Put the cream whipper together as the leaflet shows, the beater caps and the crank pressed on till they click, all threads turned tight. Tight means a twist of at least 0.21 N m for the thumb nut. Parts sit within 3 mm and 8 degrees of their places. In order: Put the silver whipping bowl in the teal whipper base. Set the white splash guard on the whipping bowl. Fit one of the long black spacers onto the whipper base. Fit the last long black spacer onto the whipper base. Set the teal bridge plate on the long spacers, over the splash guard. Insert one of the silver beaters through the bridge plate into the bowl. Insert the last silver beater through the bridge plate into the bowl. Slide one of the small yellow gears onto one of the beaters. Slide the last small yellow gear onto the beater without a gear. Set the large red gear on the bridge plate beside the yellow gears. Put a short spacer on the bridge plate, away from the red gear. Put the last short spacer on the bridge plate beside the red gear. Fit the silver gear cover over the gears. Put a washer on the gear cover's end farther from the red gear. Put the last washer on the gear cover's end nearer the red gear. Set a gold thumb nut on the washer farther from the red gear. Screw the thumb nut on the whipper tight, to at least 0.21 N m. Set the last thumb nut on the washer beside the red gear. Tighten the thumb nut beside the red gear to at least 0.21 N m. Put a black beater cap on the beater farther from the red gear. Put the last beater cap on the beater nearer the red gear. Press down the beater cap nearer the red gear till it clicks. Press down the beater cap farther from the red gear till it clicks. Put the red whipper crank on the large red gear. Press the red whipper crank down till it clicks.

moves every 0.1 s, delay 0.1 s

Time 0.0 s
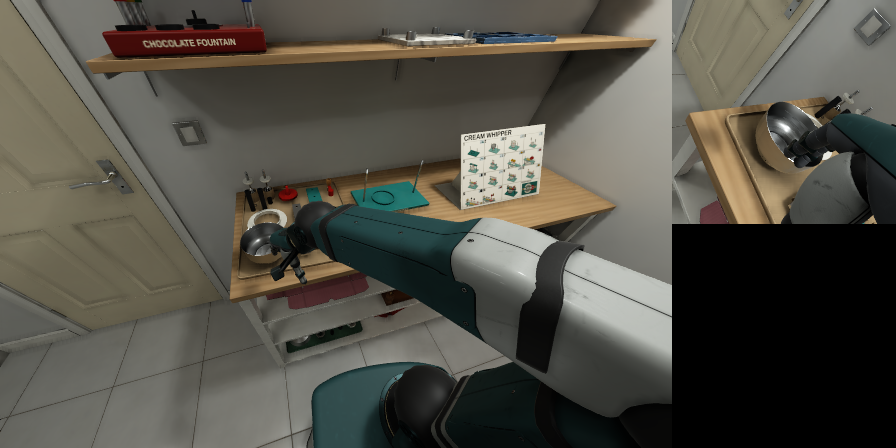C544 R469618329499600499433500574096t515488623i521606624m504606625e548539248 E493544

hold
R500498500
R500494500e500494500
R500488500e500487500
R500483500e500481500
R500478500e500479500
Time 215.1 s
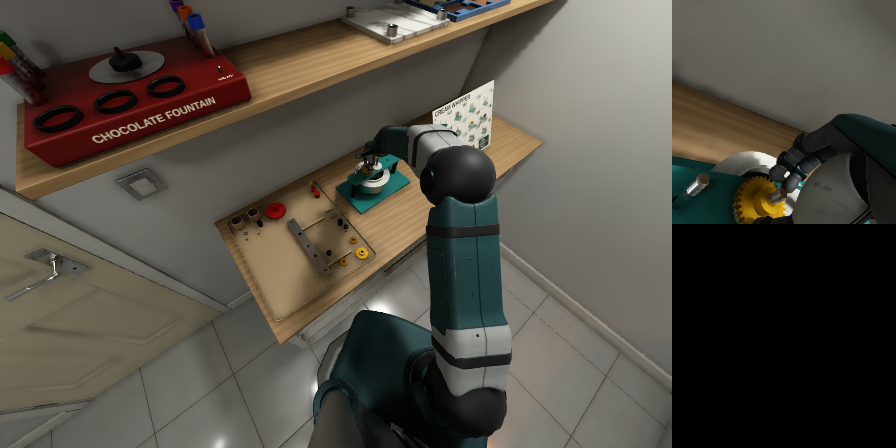C559 R530659411500600500491500600034t515522624i524571625m507571625e544566305 E526558

hold
R501500500
hold
R500497499t500499500i500501500m500501500
R499482499
R499469496
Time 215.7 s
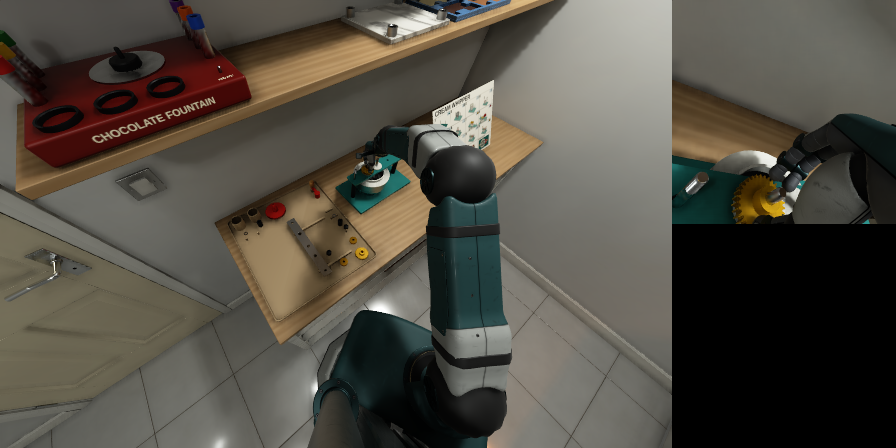C559 R531659411500600500491500600033t515523624i524571625m507571625e544566305 E526558

R498476480500499500500
R496492462
R495506451500498500500
R495515448
R495519447499498500500
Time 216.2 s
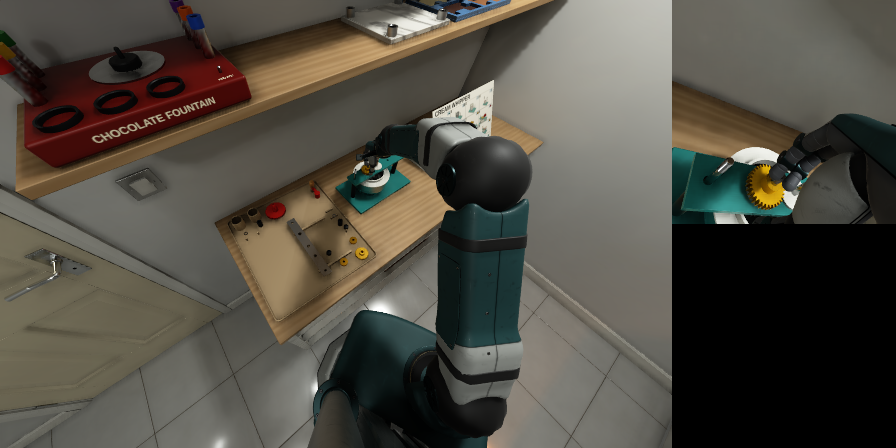C558 R529652397500600501490499599035t515522624i524571625m507572625e544554294 E526558

R495519447499498500500
R494519446499497500500
R494519447499497500500
R493519447499497500500
R493519447499497500500
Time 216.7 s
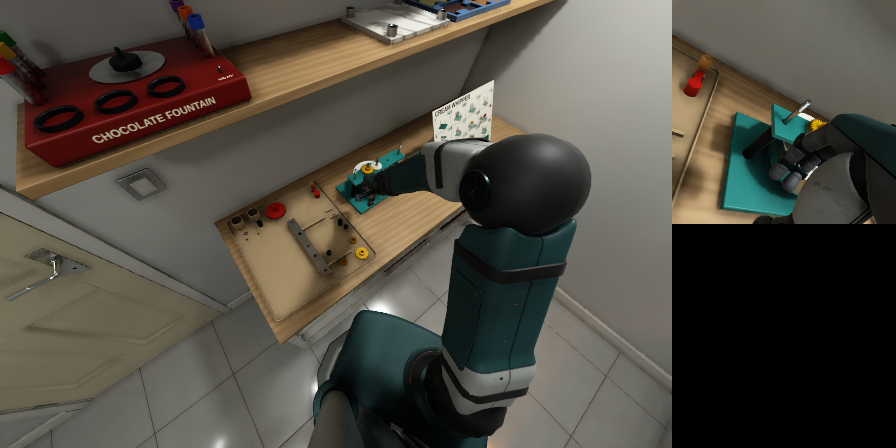C558 R526662369500600501485499599035t515522624i524571625m507572625e543544282 E526558

R494518448499497500500
R494518449499496500500
R494518454499496500500
R495517461499497500500
R496520473
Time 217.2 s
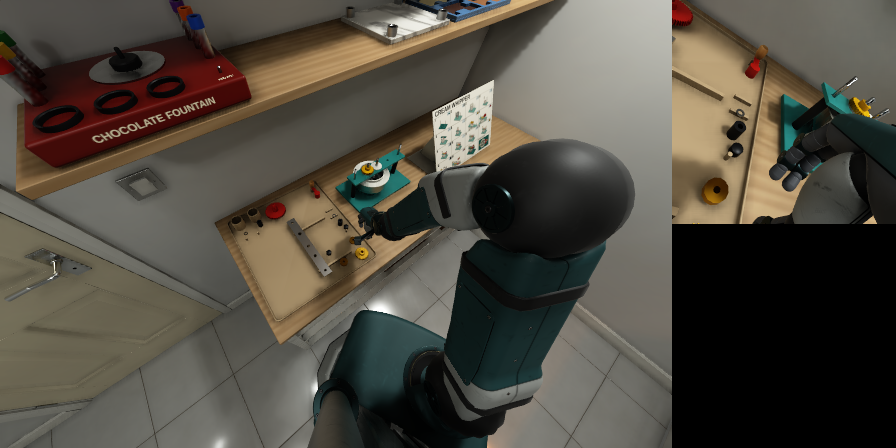C558 R523672342500600500479500598035t515522624i524571625m507572625e542541275 E526558

R497521483500499500500
R498514493500499500500
R499505498
hold
hold
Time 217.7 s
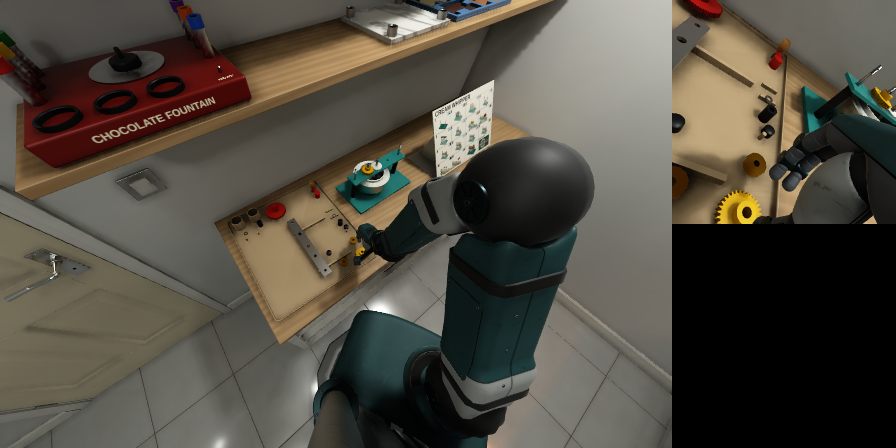C559 R522679333500600500477500597035t515522624i524571625m507572625e540543279 E526558

R499510500
R499519500
R500521500
R500519500
R500516500
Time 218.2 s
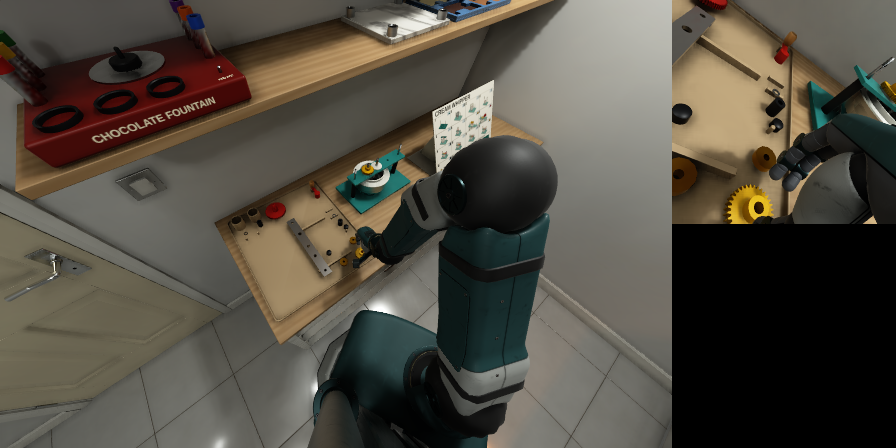C559 R522685333500600500477500597035t515522624i524571625m507572625e538547285 E526558

R500512500
R500507500
hold
hold
hold
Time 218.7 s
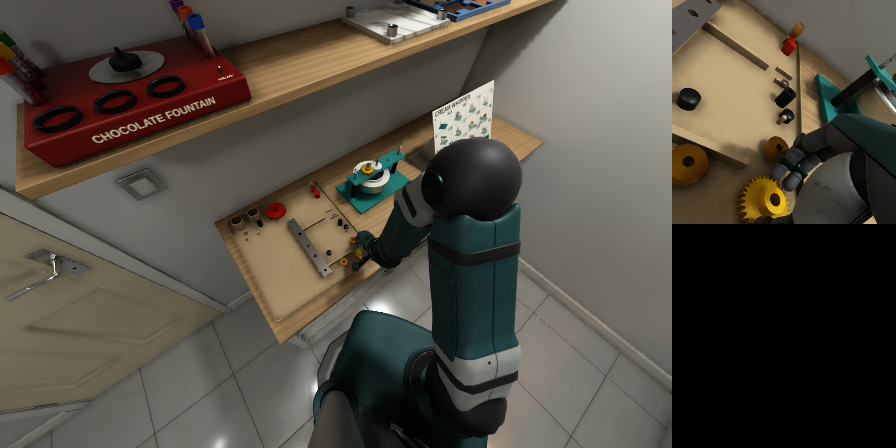C559 R522691333500600500477500597035t515522624i524571625m507572625e537552290 E526558

Rt500504500i500495500m500496500
hold
Rt500504500i500495500m500496500
Rt500504500i500494500m500496500
Ri500495500m500496500
Rt500503500i500500499m500496500
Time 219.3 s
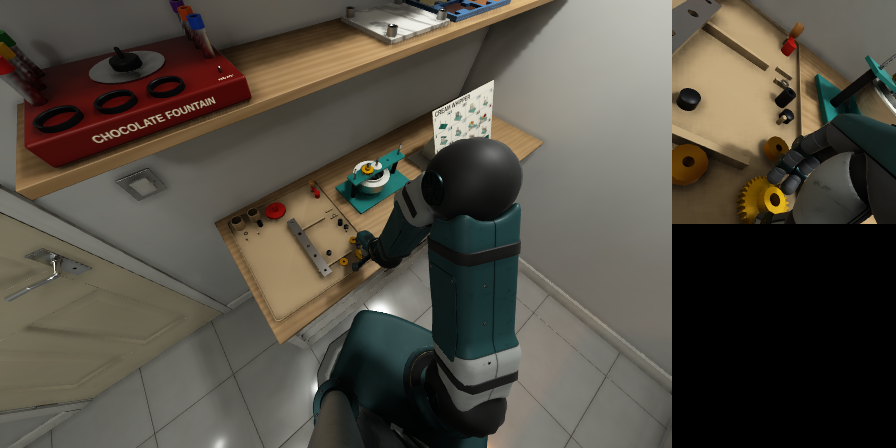C559 R522691333500600500477500597025t515527624i524566626m507567625e537552290 E526558

Rt500499500i499501499m500496500
Rm500496500
Rm500496500
Ri500501500m500496500
Rm500496500
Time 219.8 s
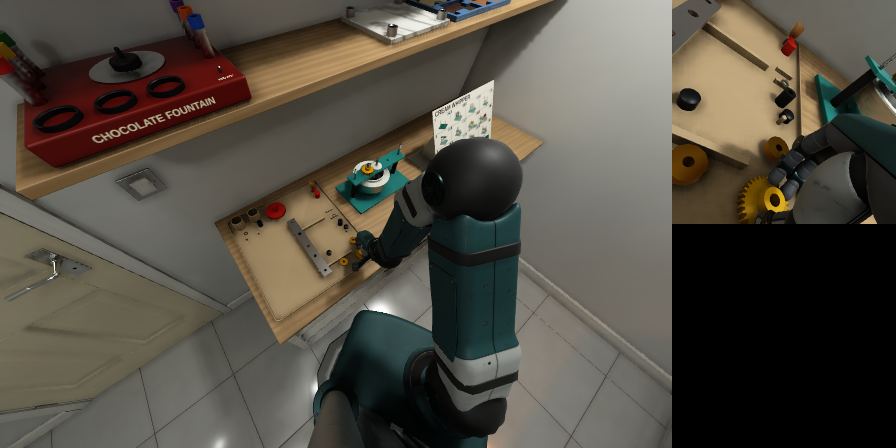C559 R522691333500600500477500597021t515527624i523566625m507561625e537552290 E526558

Rm500496500
Rt500501500i500501500m499500500
Rt500507499i500498500m500498499
Rt501510498i500496499m500497498
hold
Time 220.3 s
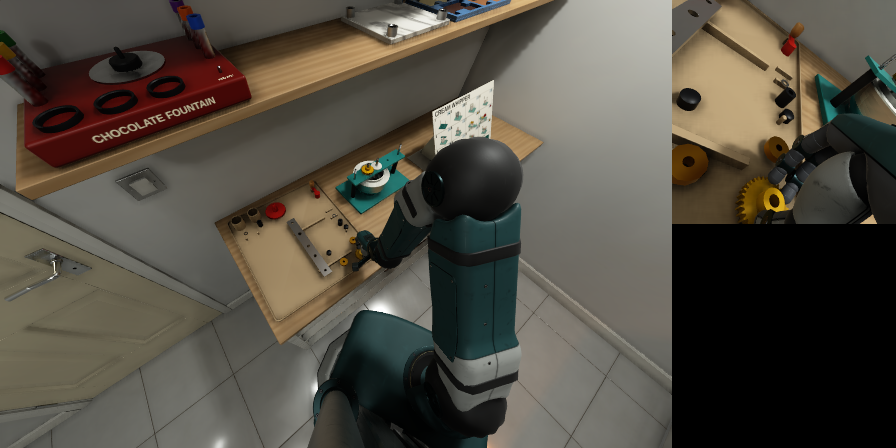C558 R522691333500600500477500597018t515529624i524566625m506558625e537552290 E526558

Ri500497499m500495498
Rt499506499
Rm499494498
Rt499507498i499498500
Rt499508498m499493498
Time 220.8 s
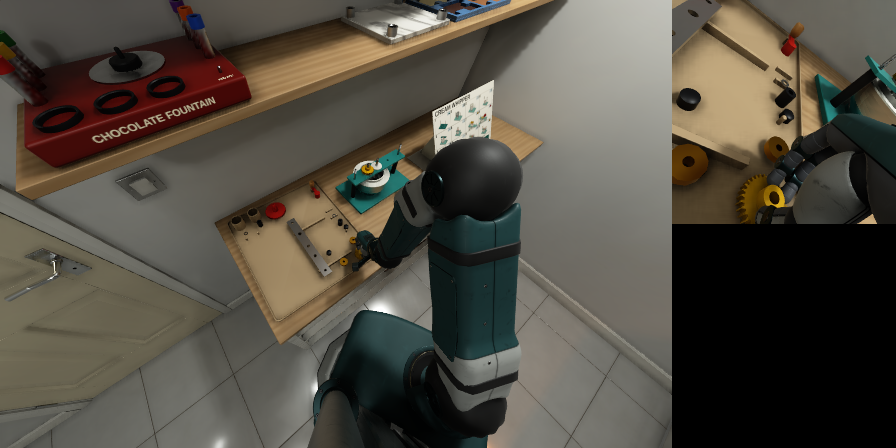C559 R522691333500600500477500597015t516531624i524563624m506558625e537552290 E526558

Rt499509498i500497500m500493497
Rt500511497m500492496
Rt500513496i500496499m500492496
Rt500514496i499495499m499491496
Rm499490496
Rt500515496
hold
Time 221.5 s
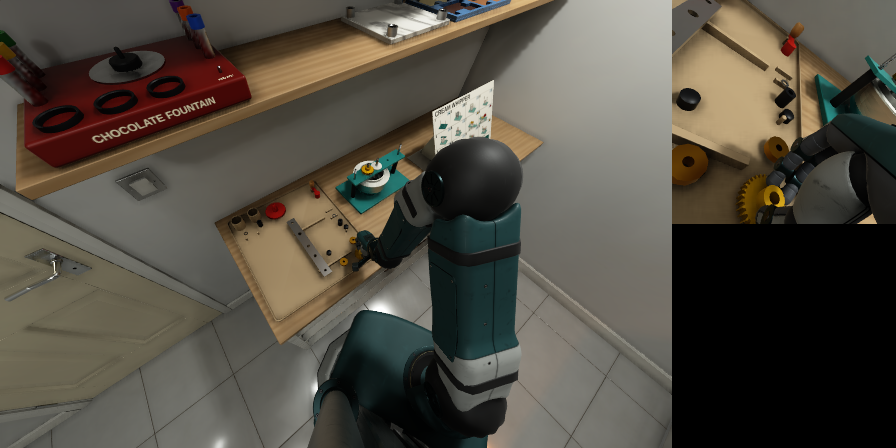C559 R522691333500600500477500597013t516531624i523561625m506557625e537552290 E526558

hold
Rt499515495
R501500500
hold
R501494501
R501484502
